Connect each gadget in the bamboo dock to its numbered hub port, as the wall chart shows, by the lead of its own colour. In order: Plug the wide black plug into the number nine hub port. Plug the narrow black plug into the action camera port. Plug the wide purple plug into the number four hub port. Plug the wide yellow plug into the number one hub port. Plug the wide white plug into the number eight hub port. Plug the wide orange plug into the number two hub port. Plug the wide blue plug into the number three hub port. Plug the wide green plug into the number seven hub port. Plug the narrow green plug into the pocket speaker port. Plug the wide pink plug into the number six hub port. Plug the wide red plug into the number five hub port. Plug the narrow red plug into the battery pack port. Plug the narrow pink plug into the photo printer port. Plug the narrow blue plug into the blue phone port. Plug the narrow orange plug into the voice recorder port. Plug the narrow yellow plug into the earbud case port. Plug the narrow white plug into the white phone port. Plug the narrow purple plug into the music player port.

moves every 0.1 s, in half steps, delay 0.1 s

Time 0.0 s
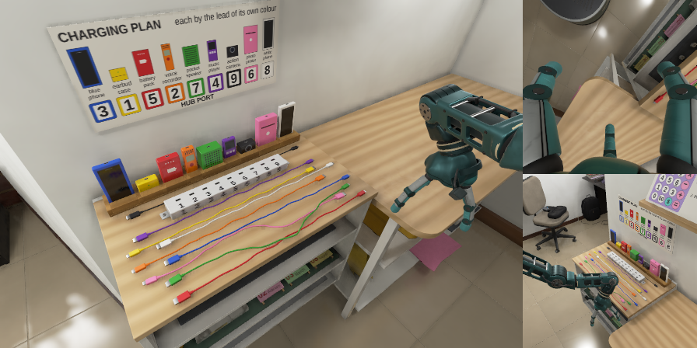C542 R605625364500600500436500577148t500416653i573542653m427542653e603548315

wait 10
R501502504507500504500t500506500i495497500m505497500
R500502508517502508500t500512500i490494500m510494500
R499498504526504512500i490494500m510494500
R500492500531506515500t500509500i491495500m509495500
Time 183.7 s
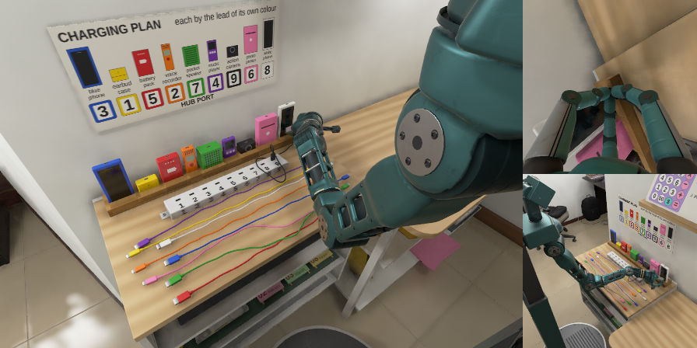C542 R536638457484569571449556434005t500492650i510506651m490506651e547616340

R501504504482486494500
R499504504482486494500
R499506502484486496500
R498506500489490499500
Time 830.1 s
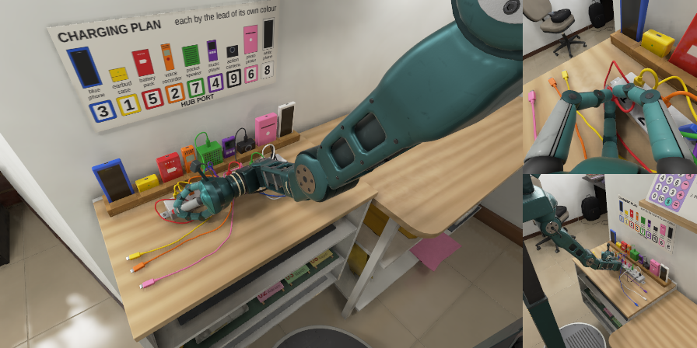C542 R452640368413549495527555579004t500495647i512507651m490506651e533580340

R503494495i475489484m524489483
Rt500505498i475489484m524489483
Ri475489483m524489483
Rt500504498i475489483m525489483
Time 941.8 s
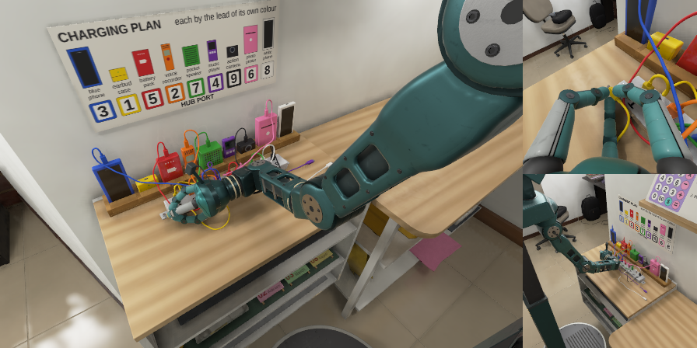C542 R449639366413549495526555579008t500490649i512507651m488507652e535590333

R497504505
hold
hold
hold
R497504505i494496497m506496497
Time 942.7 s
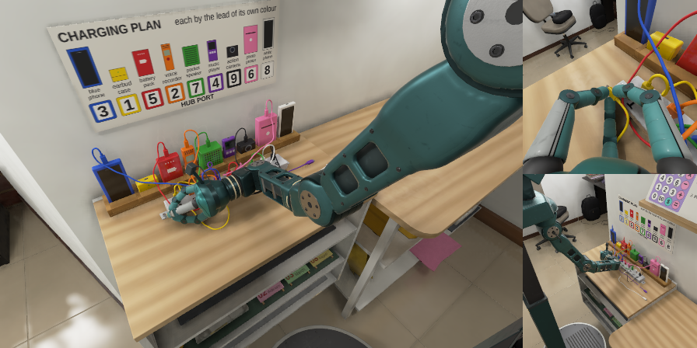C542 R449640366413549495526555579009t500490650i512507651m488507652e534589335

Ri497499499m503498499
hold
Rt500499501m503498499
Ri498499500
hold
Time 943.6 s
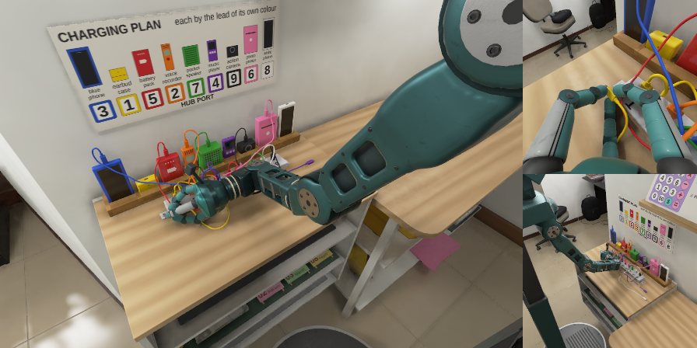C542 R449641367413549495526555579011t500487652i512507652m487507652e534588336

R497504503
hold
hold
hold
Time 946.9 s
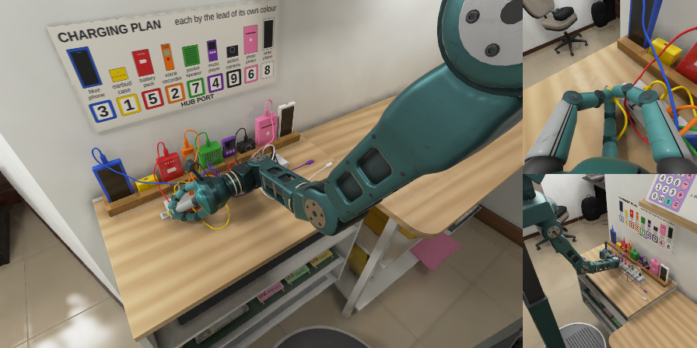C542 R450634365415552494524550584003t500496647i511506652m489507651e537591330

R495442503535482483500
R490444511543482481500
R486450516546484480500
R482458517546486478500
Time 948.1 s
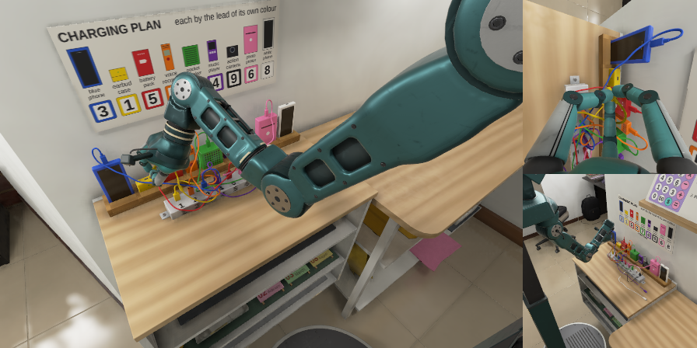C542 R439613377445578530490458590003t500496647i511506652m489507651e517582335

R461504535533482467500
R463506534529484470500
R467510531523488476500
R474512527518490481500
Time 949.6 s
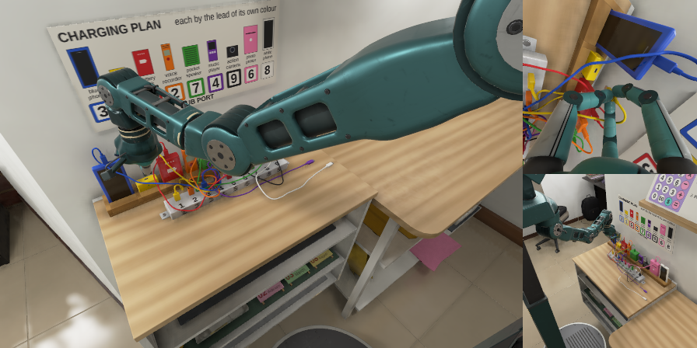C542 R426616390464579549456439566003t500496647i511506652m489507651e495564340

R500528500e500534500
R500532500e500536500
R500520500e500522500
R500506500
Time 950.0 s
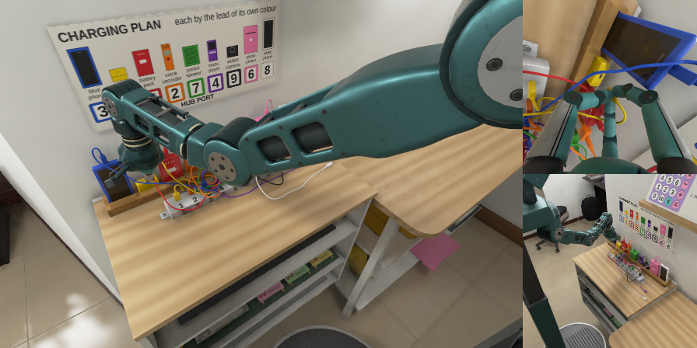C542 R426622390464580549456439566003t500496647i511506652m489507651e495569339

hold
hold
hold
hold
R496510507502502500500
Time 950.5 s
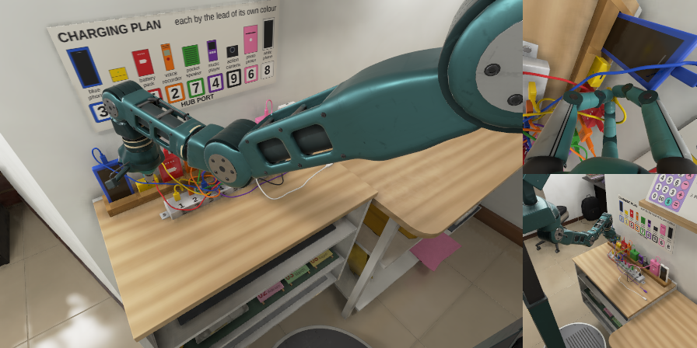C542 R426622390464579549456439566003t500496647i511506652m489507651e495570339

R490518511
R492518508
R497516503500500502500
R498510500
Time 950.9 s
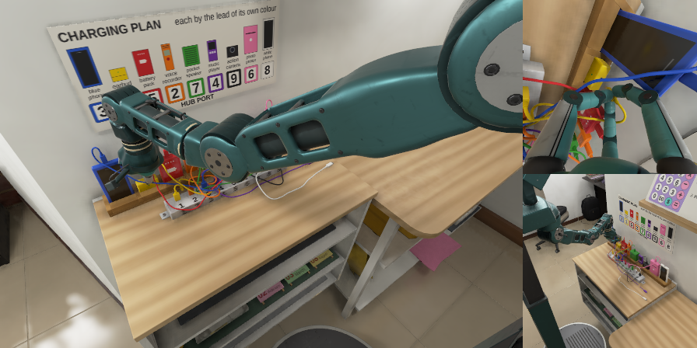C542 R424626392465579550457439566003t500496647i511506652m489507651e494568340

R500506500
hold
hold
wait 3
R500506500
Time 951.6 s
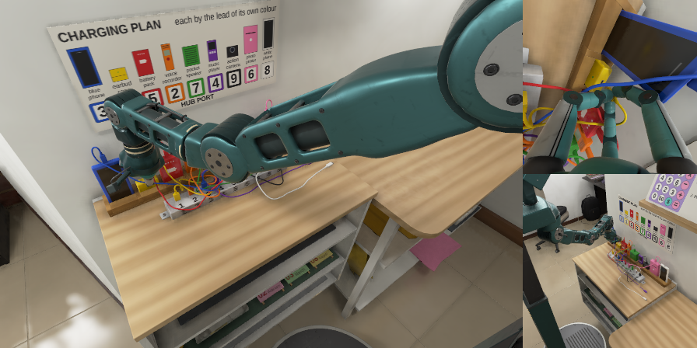C542 R424627392464579550457438566003t500496647i511506652m489507651e494568340

R500510500
R500510500
R500510500
R500508500
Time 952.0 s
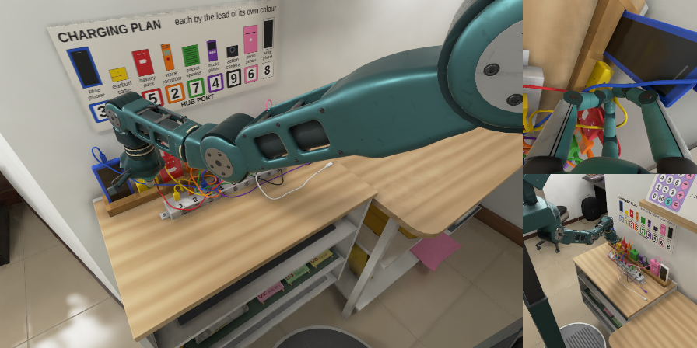C542 R424628392464579550457438566003t500496647i511506652m489507651e494568340

R500508500
R500510500
R500512500
R500512500
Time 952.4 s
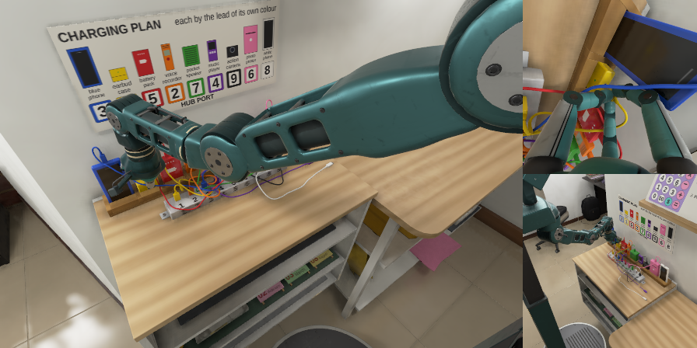C542 R424629392464578551457438566003t500496647i511506652m489507651e494568340

R500512500
hold
hold
hold
R502506500
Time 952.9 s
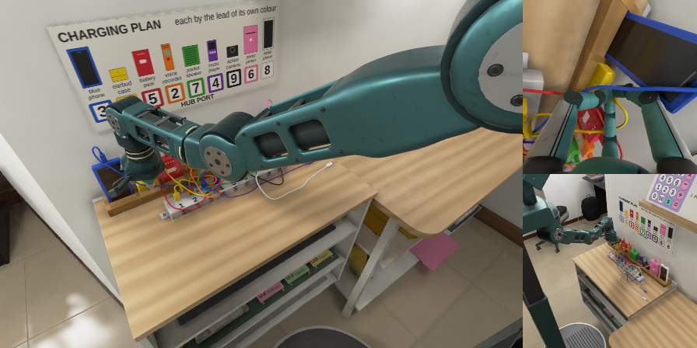C542 R424630392464578551457438565003t500497647i511506652m489507651e493568340

R502500500
hold
R500498500
hold
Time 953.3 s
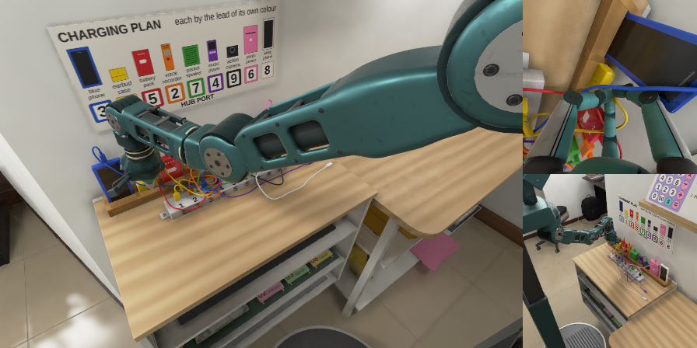C542 R424630391464579551457438566003t500497647i511506652m489507651e494568340

R502500500
hold
R500502500
hold
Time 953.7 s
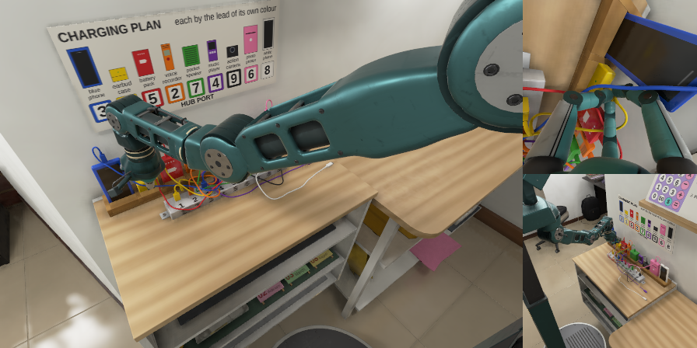C542 R424629391464579550457438566003t500497647i511506652m489507651e494568340

hold
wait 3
R502502500
hold
R502504501
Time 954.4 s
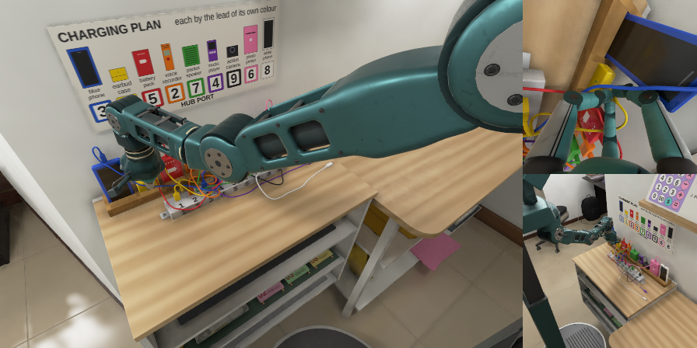C542 R424629391464579550457438566003t500497647i511506652m489507651e494568340

hold
R500506500
R500508500
hold
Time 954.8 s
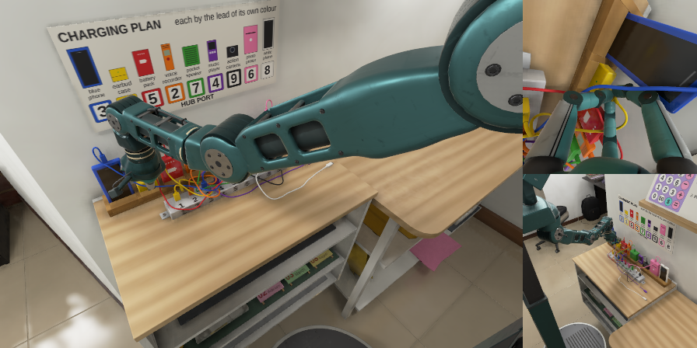C542 R424630391464579551457438566003t500497647i511506652m489507651e494568340

R500508502
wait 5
R500504502
R500500502
R500498502
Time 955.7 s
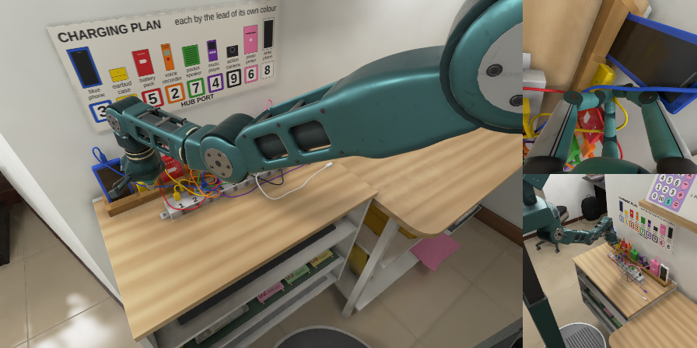C542 R424630391464579551457438566003t500497647i511506652m489507651e494568340

hold
hold
R500500502
R500502502
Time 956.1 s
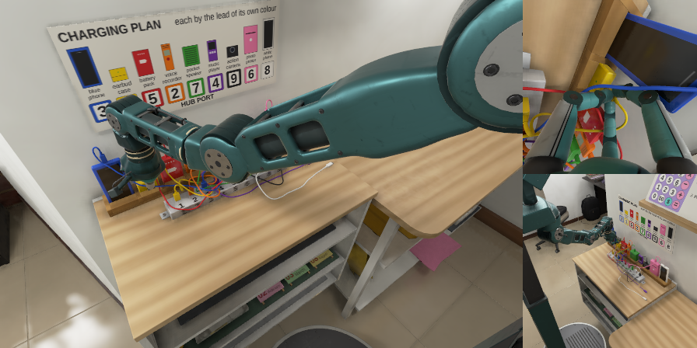C542 R424630391464579550457438566003t500497647i511506652m489507651e494568340

hold
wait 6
R501502504
hold
hold
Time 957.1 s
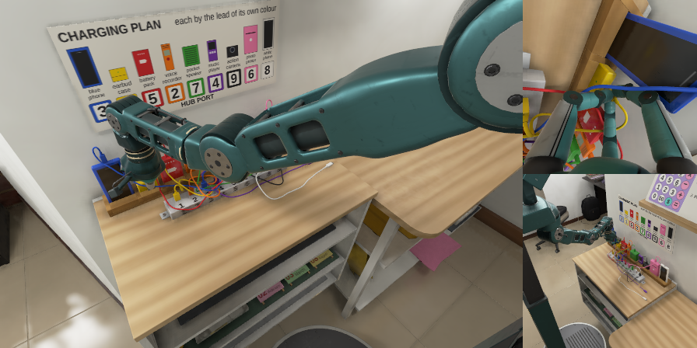C542 R424630391464579550457438566003t500497647i511506652m489507651e494568340

R502504501
R502506501
hold
R502508501
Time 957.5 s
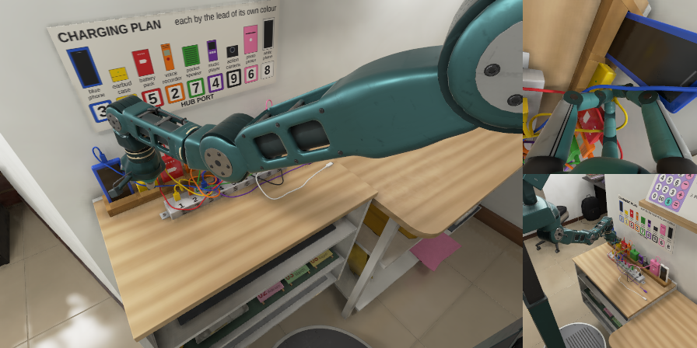C542 R424630391464578551457438566003t500497647i511506652m489507651e494568340

hold
hold
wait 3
R500512502t500511493i473484479m528484479
R502514501
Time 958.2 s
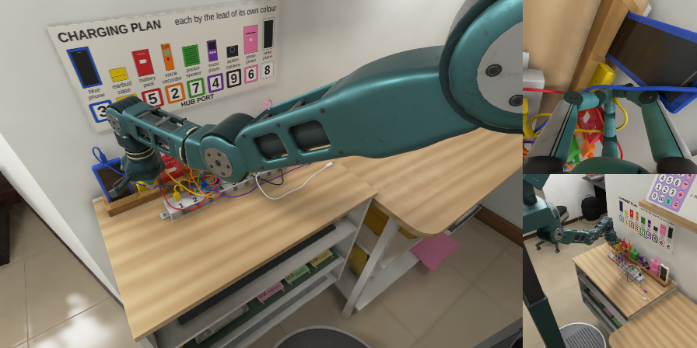C542 R424630392464578551457438565003t500497647i511506652m489507651e494568340

R502518500
R502520500
R502522500
R502524501
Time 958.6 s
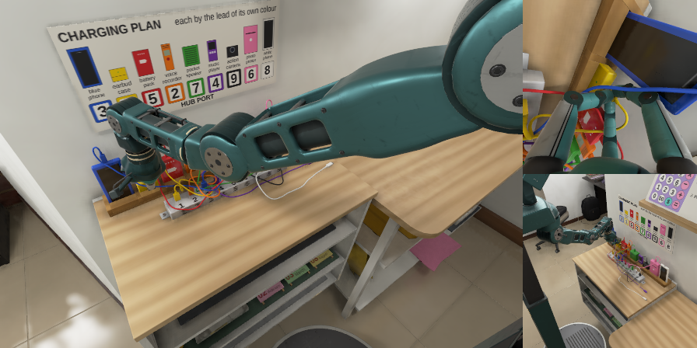C542 R424630391464578551457437565002t500497647i511506651m489507651e494568340

hold
R502522501
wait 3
R502524501t500510493i471483478m529483478
R502528501t500511493i471483477m530483477
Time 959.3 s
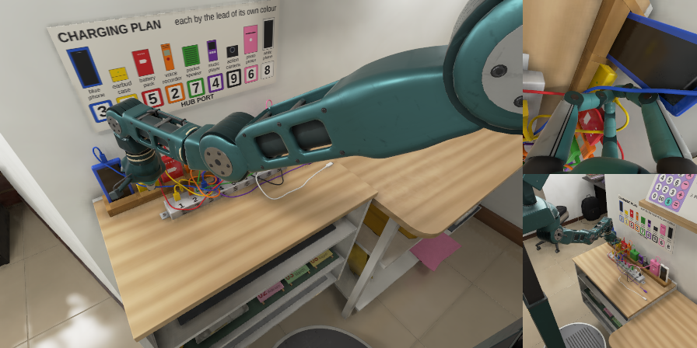C542 R424631391464578552457437565002t500498646i511506651m489507651e493568340

R504530501
R504530501
R504530501
R504530501
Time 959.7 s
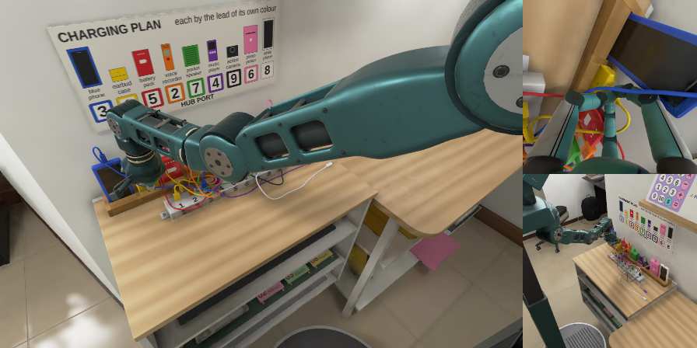C542 R424631391464577552457437565001t500500645i511506651m489507651e493567340

R504530501
hold
hold
hold
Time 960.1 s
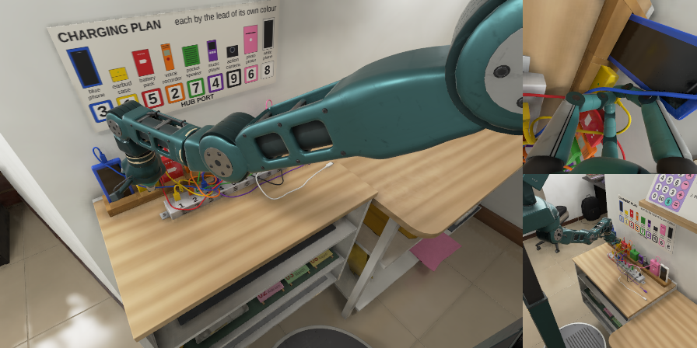C542 R424632391464577552457437564001t500501644i511506651m489507651e493568340

hold
R505526503
R505524505
R505522505
R506522507
hold
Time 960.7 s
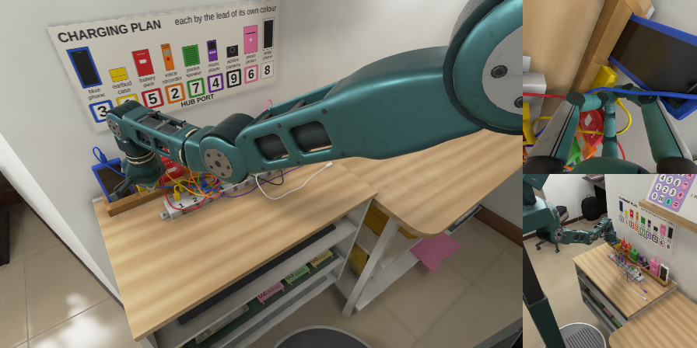C542 R424632391464578552457437565001t500501644i511506651m489506651e493568340

R506524507
R506526507
R508528506
hold
hold
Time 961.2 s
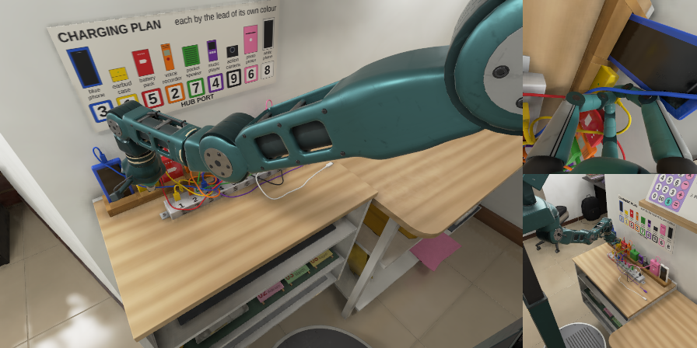C542 R424632391464577552457437564001t500501644i511506651m489506651e493568340

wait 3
R505526505498500499500
R505524505504500499500
R503522503506500499500
R503520503508500498500
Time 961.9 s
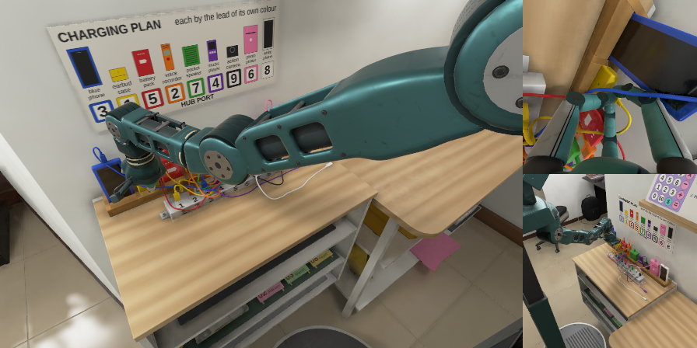C542 R424632391464576554457435563001t500501644i511506651m489507651e494569339

R503518503510500498500
R503518503509498496500
R503516505505500497500
hold
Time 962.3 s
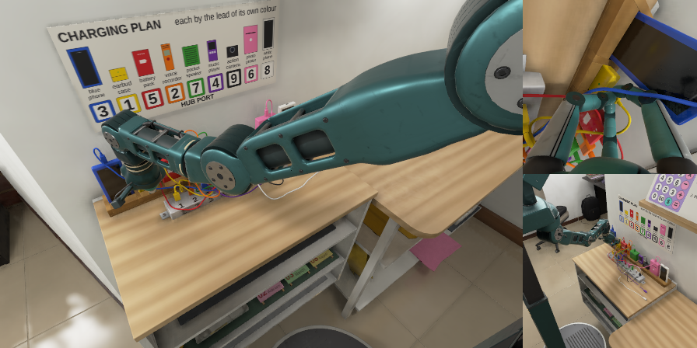C542 R424632391465572560455431557001t500502644i511506651m489506651e494571336

hold
R501514506500500498500
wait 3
R503516505
R504516507
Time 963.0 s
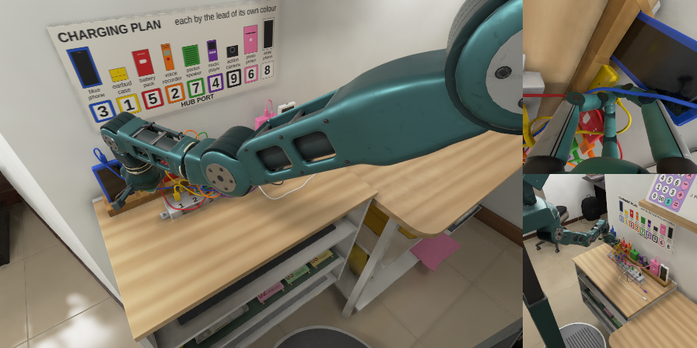C542 R424632391465571561455431556001t500501644i511506651m489506651e494571336

R504518509
hold
R504520509
R504522509
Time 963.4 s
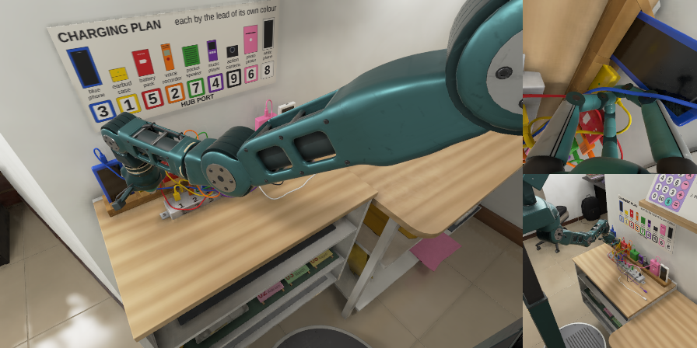C542 R424632391465571561455430556002t500502644i511506651m489506651e494571336

R504524507
hold
hold
hold
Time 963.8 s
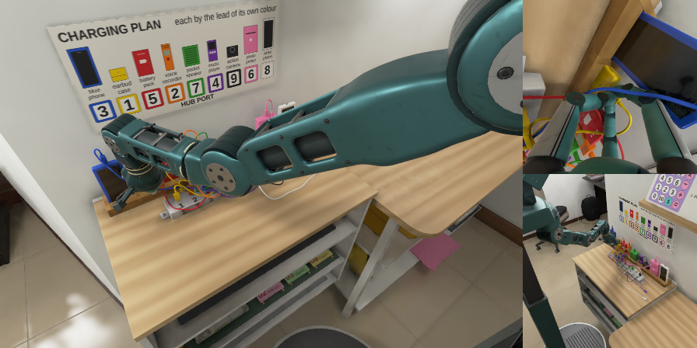C542 R425633391465571561455430556002t500502644i511506651m489506651e494571336

hold
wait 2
R502514508
R501512506
R501508506
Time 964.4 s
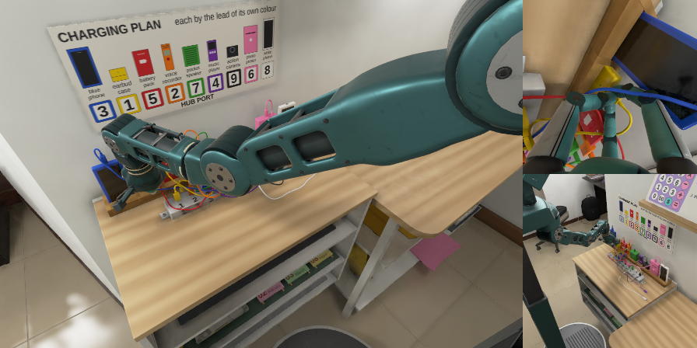C542 R425633391465571561455430556002t500502644i511506651m489506651e494571336

R501506504
hold
R501506504
hold
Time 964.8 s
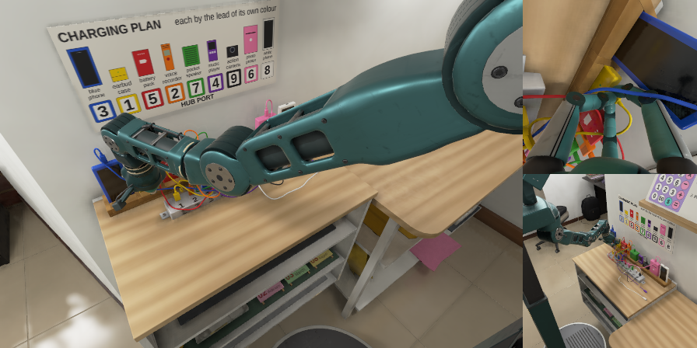C542 R425633391466572561454431556002t500502644i511506651m489506651e494571336

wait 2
R499502502
hold
Ri470483477
hold
R500500500
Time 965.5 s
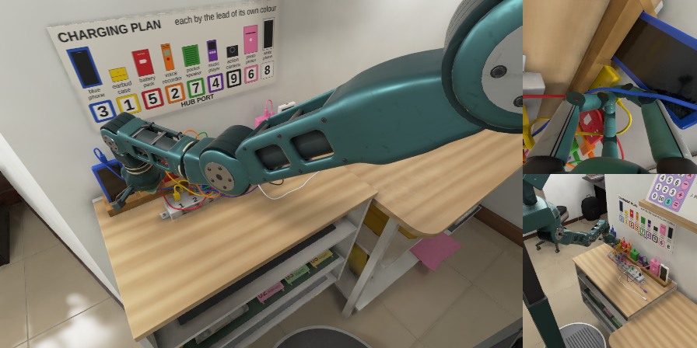C542 R425633391466572560454431556002t500502644i511506651m489506651e494571336

hold
hold
hold
R500500500
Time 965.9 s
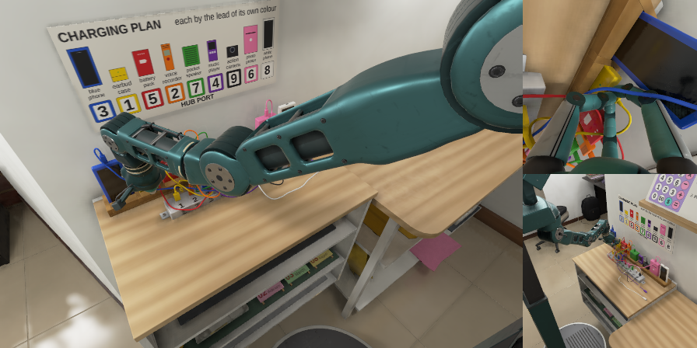C542 R425633391466572560454431556002t500502644i511506652m489506651e494571336

hold
hold
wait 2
R500502502t500502498i477486483m524486483
R501506504t500490504i491495494m509495494
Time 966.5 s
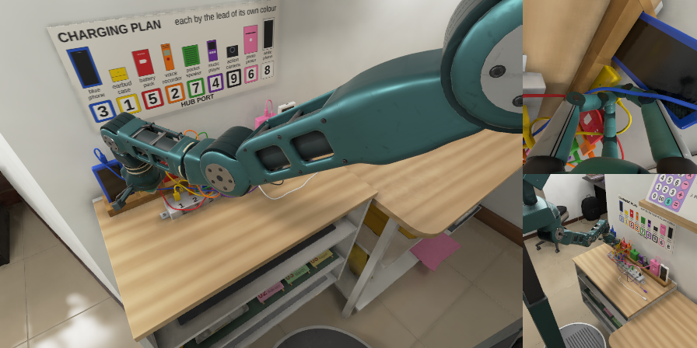C542 R425633391466572560454431556002t500502644i511506652m489506651e494571336

Rt500480508i504502500m497502500
Rt500479509i506504501m494503501
Rt500482506i506504501m494503501
Rt500481507i506504501m495503501
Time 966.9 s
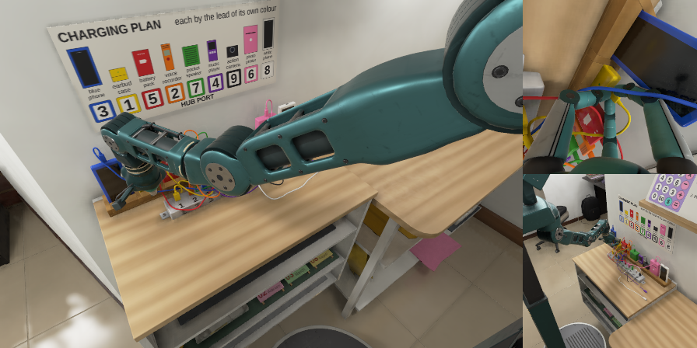C542 R424632391466571561455431556012t500491648i514508652m485509652e494571336

Rt500480507m496502501
Rt500479507i505503502
Rt500479507
R504514499t500478507
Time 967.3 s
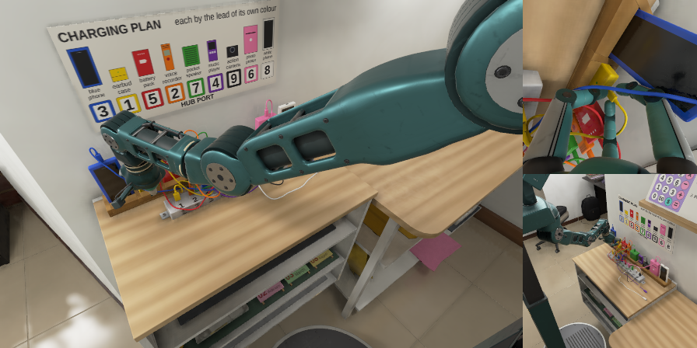C542 R424631391465571561455430556019t500487649i517510652m482510653e494571336

R508506492t500477507i503502501
R516492483t500477508
R523466478t500484506i501500500m500500499
R521434478502498500500t500511497i493496497m506497498
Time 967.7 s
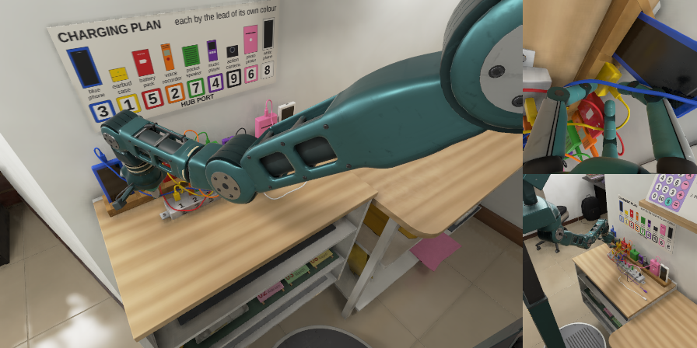C542 R427630389466572560454431557035t500466656i519511653m482510653e496574334

R530434474511490495500t500523492i487492493m512493494
R540448471520482491500t500524491i483490491m516491492
R552470485529472484500t500502499i502501501m498501501
R565488502534466479500t500495503i508505505m492505505
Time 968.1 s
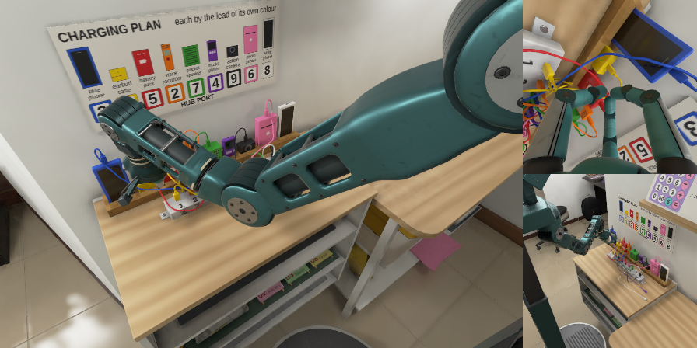C542 R434617384463567564446428544002t500489649i507504647m493504647e502582329

R583496518532464473500
R598498527529464468500m495503502
R607500532523466461500
R614500535518472458500
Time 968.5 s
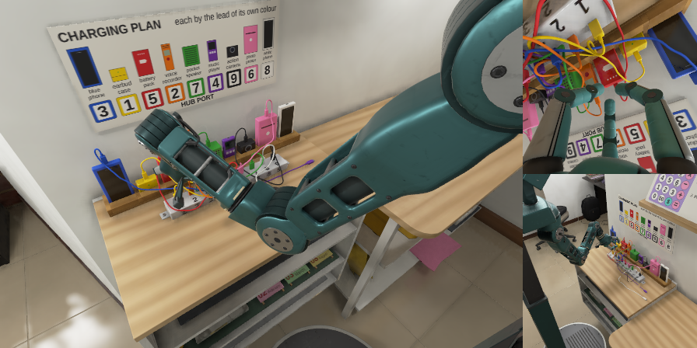C542 R456616389458562567421439507021t500481653i516509652m484509652e520594323

R616502534513476455500
R616504532509480454500
R618506532505484453500
R618506532501488454500
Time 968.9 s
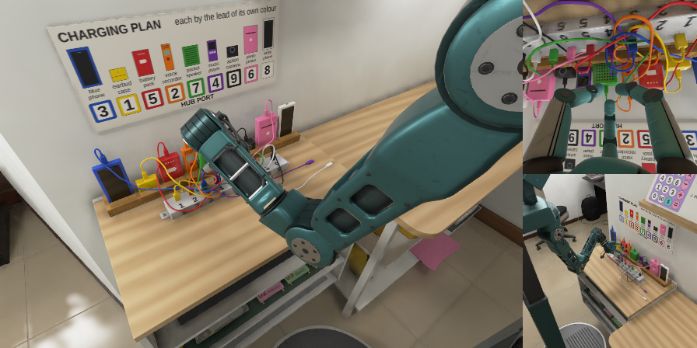C542 R478616395467569565407465490022t500481653i516509653m483510652e529598322

R616506534498490453500
R614508533495492450500
R614512535493494448500
R614514535491494449500
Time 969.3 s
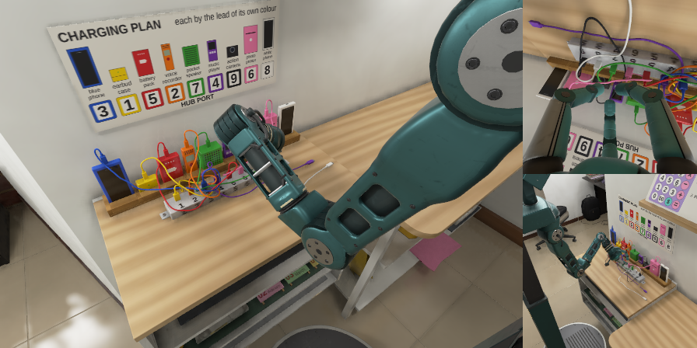C542 R504618402489579561402499483022t500481653i516509653m483510652e536599321

R611516538489494447500
R609520538488494445500
R601526538488494443500
R592530538488492443500
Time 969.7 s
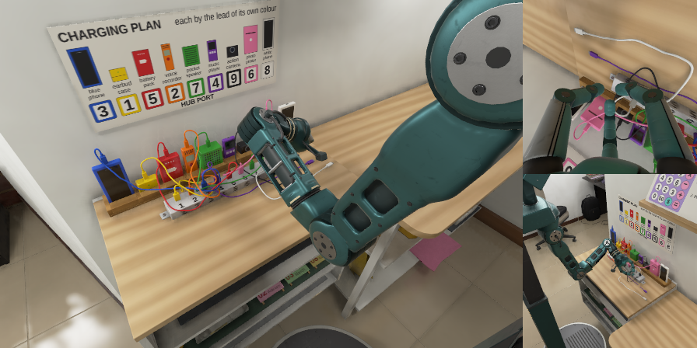C542 R529622410518583553410535476022t500481653i516509653m483510652e540600323

R578536538488490445500
R567542535487490448500
R551542528488488453500
R532538521491488463500
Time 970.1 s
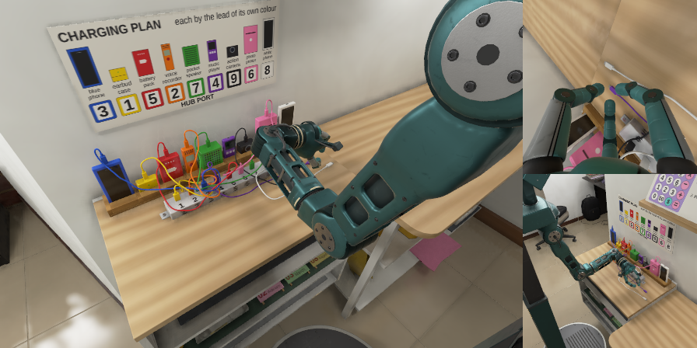C542 R547630417547575547432565465022t500481653i516509653m483510652e541599326

R520532513495492472500
R513522509497494482500
R505512505498496490500
hold
